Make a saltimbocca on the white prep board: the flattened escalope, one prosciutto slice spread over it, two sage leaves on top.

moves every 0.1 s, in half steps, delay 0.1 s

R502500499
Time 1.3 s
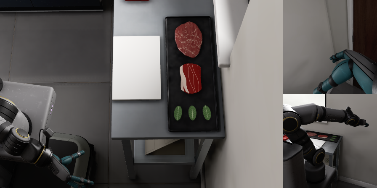C568 R453843331579556524530499405081t513490603i518589604m503590605e345811391

B502504502
B506513505
B511526511
B516539516
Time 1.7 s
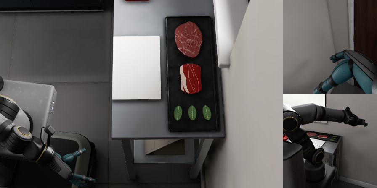C568 R455843334579556525531499405081t513490603i518589604m503590605e346811393

B521550520
B524557523
B524559524
B524558524
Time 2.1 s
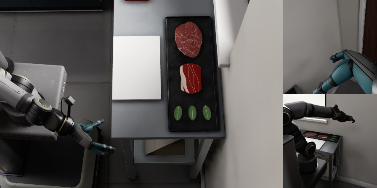C568 R470843360577556529536499407081t513490603i518589604m503590605e356811409

B522554522
B519547519
B515536515
B510523509
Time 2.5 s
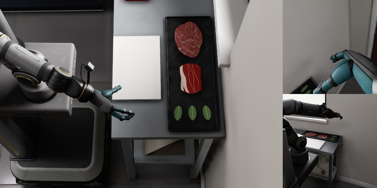C568 R483843389575557534542498409081t513490603i518589604m503590605e368811433

hold
hold
hold
hold
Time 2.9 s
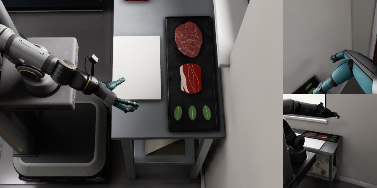C568 R484843391575556535543499410081t513490603i518589604m503590605e369811436

hold
hold
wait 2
R508504501497498503500
R516512503492496509500
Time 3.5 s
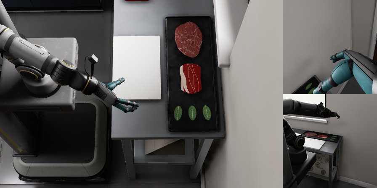C568 R484843391575556535543499410081t513490603i518589604m503590605e369811436

R530522506485494515500
R541534511477490523500
R554548516472484529500
R566564524468478534500
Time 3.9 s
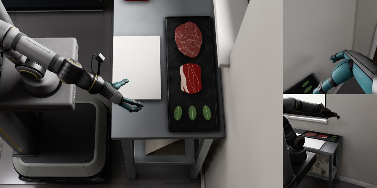C568 R489846392568566532546495412081t513490603i518589604m503590605e373809436

R574582531466474540500
R583602540467468542500
R585620549469460543500
R586636563475454544500
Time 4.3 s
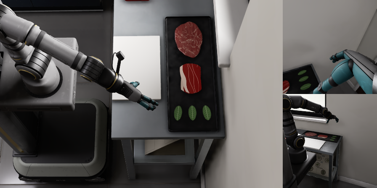C568 R500860397547584527561491421081t513490603i518589604m503590605e388804434

R583648576480448542500
R578654592488444538500e640520447
R570654606497442533500e635534433
R563646618507442525500e625548416
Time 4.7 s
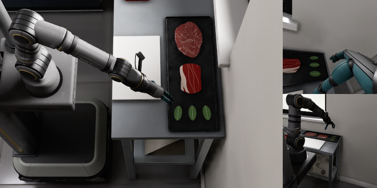C568 R512884409519595526581500442081t513490603i518589604m503590605e410804428

R558630629519442517500e613562407
R553604631525446506500e599572405
R550576628530452500500e583580407
R548548618535460493500e569584410
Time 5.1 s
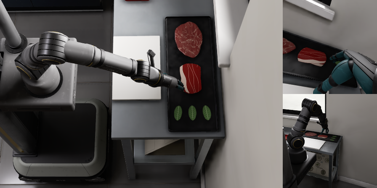C568 R520905429499593536595513470081t513490603i518589604m503590605e429812415

R547522605538468488500e554586414
R548500588538476483500e541584420
R546482570536482481500e529582427
R544472549532488481500e518574436
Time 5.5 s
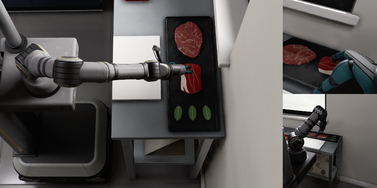C568 R528909446496585553599511490081t513490603i518589604m503590605e439825401

R539468532529494482500e512566446
R533468520524498484500e506552459
R526474511518500488500e503542468
R517482505512500492500e502526481
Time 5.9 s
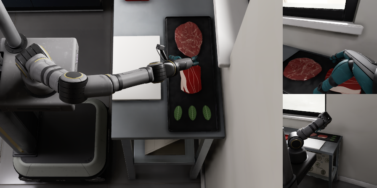C568 R534904452501576565600503495081t513490603i518589604m503590605e442836392

Re500514489
hold
R500498500
hold
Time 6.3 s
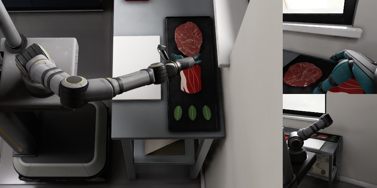C568 R536902453503573568600500495081t513490603i518589604m503590605e442839390

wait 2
Rt500497499i500504498m500502499
Rt500490495i500512494m500508496
Rt499484491i500515491m500512493
Rt499483489i500517489m500518488
Rt498488490i500514488m500513490
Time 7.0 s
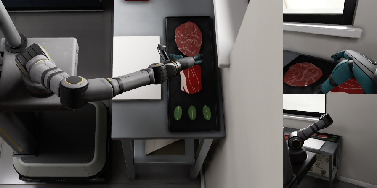C568 R536902453503573568600500495081t512478598i518598600m503599600e442839390

Ri500510491m500509492
hold
hold
R503508514489498500500t502502501i500498501m500498501
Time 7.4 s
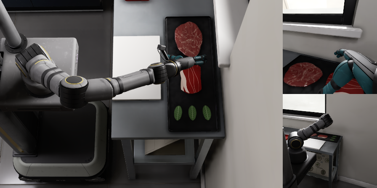C568 R536902453503573568600500495081t511469590i518610590m503610591e442839390

R506516533478496500500t502503502i500495503m500498501
R510526552465496500500t502501501i500498502m500499502
R513532566457494499500t501504503i500496503m500499501
R515532572451494499500t500510506i500493504m500496502
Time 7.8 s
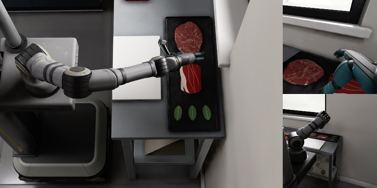C568 R537906459501582557600500498081t513471591i518607593m503609592e447833402

R514532573449494498500t500499500i500501499m500499500
R514530573449494498500t500497498i500503498
R514530573449494498500m500502500
R516532574449494498500
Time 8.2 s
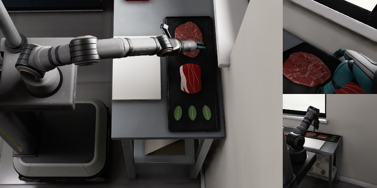C568 R539912469500594535600500501081t513473592i518606593m503607593e450828420

R516532574449494498500
R514534565451494497500
R510538554458496497500
R507540535
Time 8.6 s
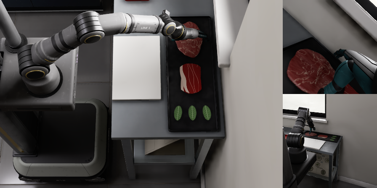C568 R541917480499600509600500505081t513471591i518607592m503608593e452831443

R504542521486498498500
R502540510
R501536503
R500526500498500499500
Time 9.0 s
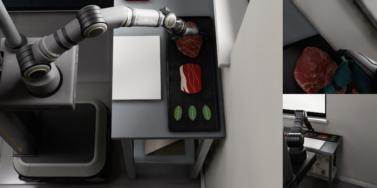C568 R542924483500600500600500506081t513471591i518607592m503608593e453837452

hold
hold
hold
R499500497t500502502i500497502m501497502
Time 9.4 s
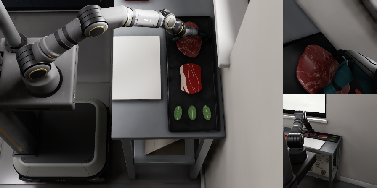C568 R542926483501600500600499506081t513471591i518607592m503609593e454839454

R499498497t500508506i500491506m500491506
R499496497t500512509i500488509m500487509
R499496497t500511507i500489508m500487509
R497498497i500488507m500486508
R497502497t500506503i500485506m500485507
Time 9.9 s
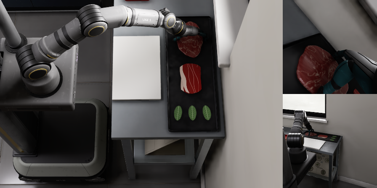C568 R542925484502600500600498506081t513478597i518599599m503603599e453838453

R497502497t500505503i500484504m500484505
Rt500506503i500487503m500483504
R496504498t500508504m500484503
R494504498t500508504i500491501
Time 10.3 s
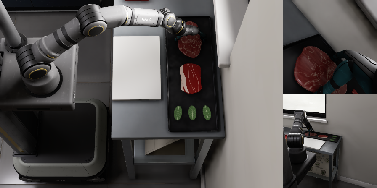C568 R542923483502600500600498506081t513483600i518586604m503594603e453837453

R494504498t500510504i500486501
R497504497t500515503i500484501m500490501
R497504497i500497501m500489501
R497504497t501501501m500486501
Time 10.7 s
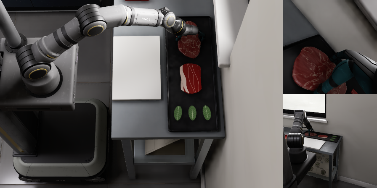C568 R542923483502600500600498506081t512488603i518578605m503587604e453837453

Rt501497500m500486501
R499504497i500499500
Ri500499500m501487500
R497504497t500519505i500494501m501499500
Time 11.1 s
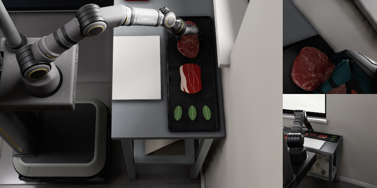C568 R542923483502600500600498506081t513486602i518580605m503578605e453837453

Rt500533505i499484501m501495500
R496502498t501545503i499476500m500492500
Rt502541498i499477498m500489499
Rt502534495i500482497m500490499
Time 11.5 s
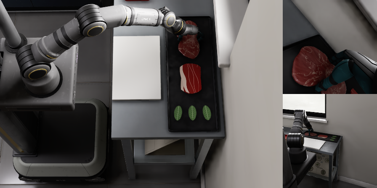C568 R542922483501600500600499506058t512502606i517571606m504575605e453836453

Rt503530491i500484496m500489498
Rt504531485i500482494m500483498
Rt502516491i500484495m500481497
R501500498t500501499i500493499m500489499
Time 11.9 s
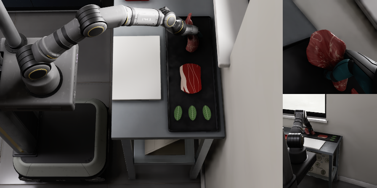C568 R542923483500600500600500506005t514537600i517550603m504560603e453837452

Rt499493503i500496500m500496501
Rt499492504i500498501
Rt499494503m500500502
Rt500496502i500500501
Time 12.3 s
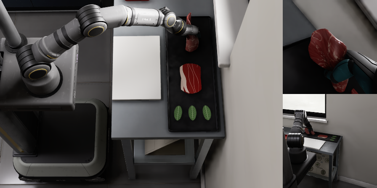C568 R542923483501600500600499506003t514533602i517547603m504550603e453837453

Rt500495501i500501501
Rt500501500i500498500m500498500
Rt500505499i500496499m500497500
Rt500507498i500495498m500497499
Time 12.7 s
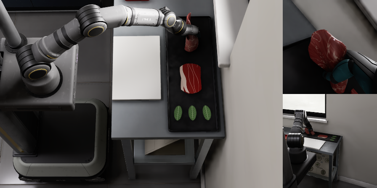C568 R542923483501600500600499506006t513529603i517547604m504549605e453837452

Rt500507498m500497499
Ri500496499
hold
hold
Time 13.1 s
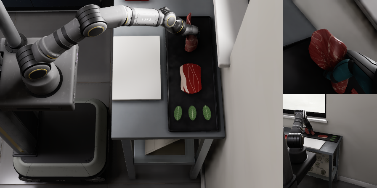C568 R542923483500600500600500506000t513532603i518545604m504546604e453837452

Rt500505499i499496499m500499500
R501496498
R499480497
R499458497t501506499i500496499m500498500
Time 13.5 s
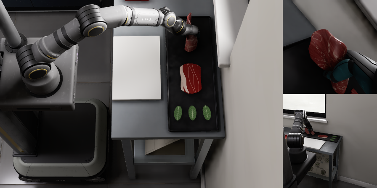C568 R542923483500600500600500506000t513532603i517544604m504545604e453837452

R497432497t501506498i500495498
R493412495
R483404488t501507498i500494498m500498499
R474406485e466444468
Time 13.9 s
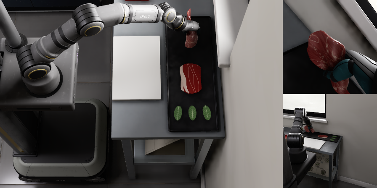C568 R541912483501600500600499506000t513532603i518544604m504544604e451832451

R471420481
R474442485i499494498m500498500
R483466488
hold
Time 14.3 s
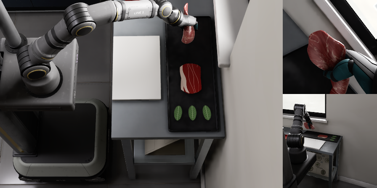C568 R537900481501600500600499506000t513532604i518544605m503544604e445824446

R497494497t501508497i499493498m500497499
hold
hold
Rt501509497
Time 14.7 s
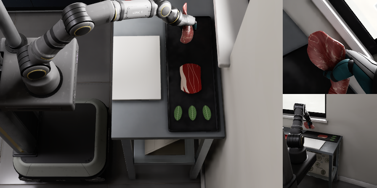C568 R536899480500600500600500506000t513532604i517544605m503543604e444823445

Ri500493497
R495498496
R483500488501500503500
R464502478499500506500
R437506464500500511500
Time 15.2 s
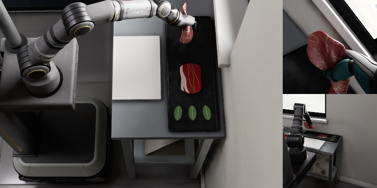C568 R536899480500600500600500506000t513532604i518543605m503543604e444822445

R414510452499500513500
R396514443500500515500
R388514437499500517500
R384516435498500519500
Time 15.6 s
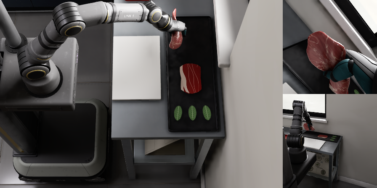C568 R524901474495600500600505506000t513532604i518543605m503543604e437816441

R382516435498500519500
R380516434498500519500
R380516434498500519500
R380516434498500519500
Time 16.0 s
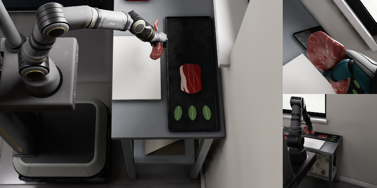C568 R505903464486599499599515506000t513532604i518543605m503543604e426809436

R388520437498500519500
R403532446499500517500
R428544459499500513500
R456556475501500509500
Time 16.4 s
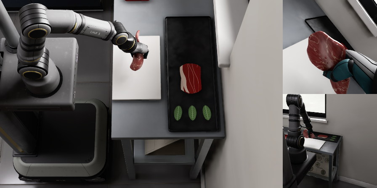C568 R486907454477597498597524506000t513532604i518543605m503543604e414805433

R479558487
R493554495
R499544497499500502500
R501528498
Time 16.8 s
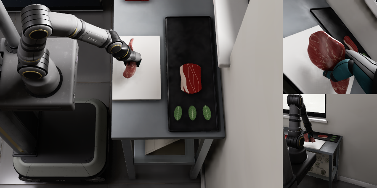C568 R481916451473596499596527506000t513532604i518543605m503543604e417805433

hold
hold
hold
R500498500
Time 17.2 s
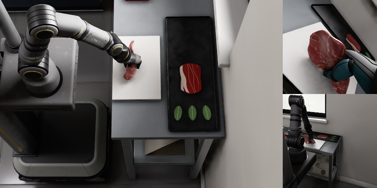C568 R481919451473596498596528506000t513532604i518543605m503543604e421806434

Rt500499501i500503501m500507502
R500496500t498474503i500530502m500534503
Rt499450496i501551495m500552496
R501494498t499450491i500555488m500550491
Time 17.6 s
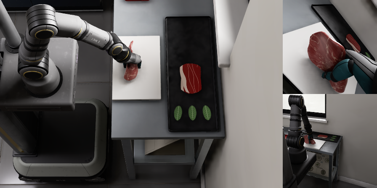C568 R480918451473596498596527506038t512511607i518560607m503564606e420806434

R503500497t499464488i501550483m501542488
Rt498482491i498533482m501529488
R503500499t501492495i499509494m501522487
R500496500i499498502m500512493
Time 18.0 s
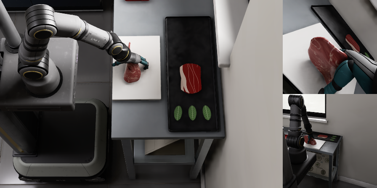C568 R481918451473596498596527506081t511475595i518611590m504609593e420806433

R500494500i500494505m500501500
R501494498i500495503m499493505
Rm499491506
R501496498
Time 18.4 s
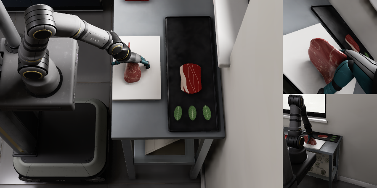C568 R481917451473596498596527506081t513474594i517604594m504609593e419806433

R500496500m500497502
R500494500
hold
R501494498
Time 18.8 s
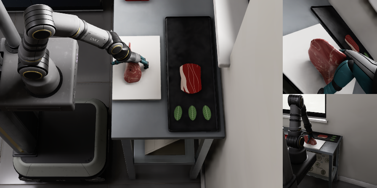C568 R481917451473596498596528506081t513474594i517604594m503605596e419806433

hold
R501496498
hold
hold
R501498498
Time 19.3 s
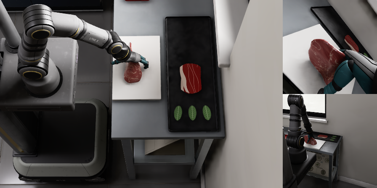C568 R481916451473596498596528506081t513474594i517604594m503605596e418806433

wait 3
R500496500
R500484500
R501466498
R510448491503502499500
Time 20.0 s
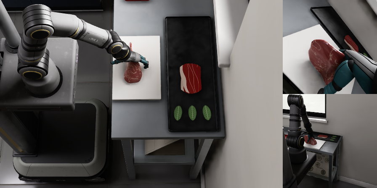C568 R481915451473596498596528506081t513474594i517604594m503605596e417805433

R522438483508502497500
R547450466519504495500
R571470445530506491500
R591492428538510488500
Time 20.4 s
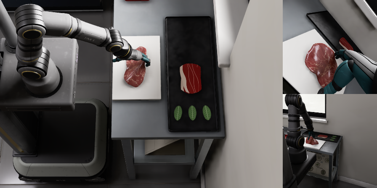C568 R485906448474597504596526506081t513474594i518604594m503605596e413804431

R604502418541510485500
R608508414544512484500
R610508414544510484500e576546402
R610510414544512484500
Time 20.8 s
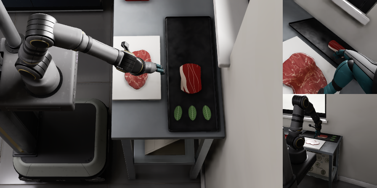C568 R501906436481595527598518505081t513474594i518604594m503605596e425809421

R610510416544512484500
R608510415544512484500
R607512417544512484500
R604512420541510485500
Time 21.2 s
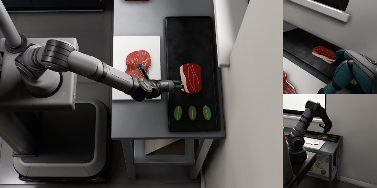C568 R516908425490588547599510503081t513474594i518604594m503605596e434817408

R597512426539510486500
R578510440531508487500
R556508456524508490500
R532506475
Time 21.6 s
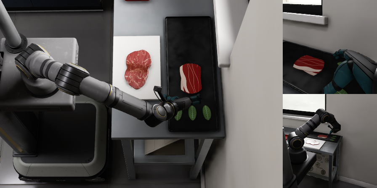C568 R532909413499576565600502499081t513474594i518604594m503605596e442832396

hold
hold
hold
hold
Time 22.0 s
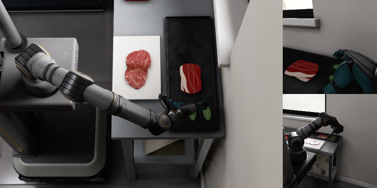C568 R536909410502572569600500497081t513474594i518604594m503605596e444838394

hold
Rt500502501i499498502m500494502
Rt500506504i498494505m500468503
Rt502510507i496489508m501442487
Rt498513507i496487507m501442471
Rt501510505i497490505m501463466
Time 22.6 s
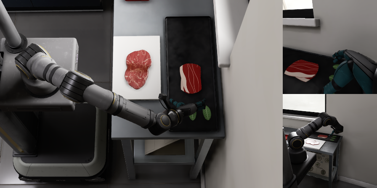C568 R536909410502572569600500497081t513479598i516599599m504574598e444838394

Rt500507503
Rm501496490
Rm501499496
R497500501t499507501i500497501
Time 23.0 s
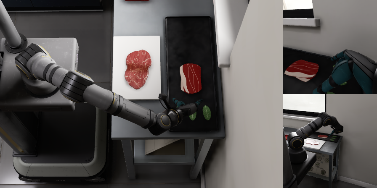C568 R536909410502572569600500497062t513489603i513590604m505537565e444838394

R485498505t500510499i500492502
R468498508t499511495i500489497m500500499
R441496516t500512489i500488492
R419496522t500511488i500488486
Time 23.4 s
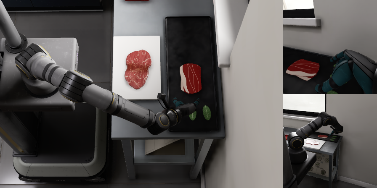C568 R535910411502572569600500497047t513499603i513581605m506537563e443836394

R400498527t501512491i501490489
R390498529i501490494
R385498531502498501500t500501499i500500501
R383498531t500503499i500498500
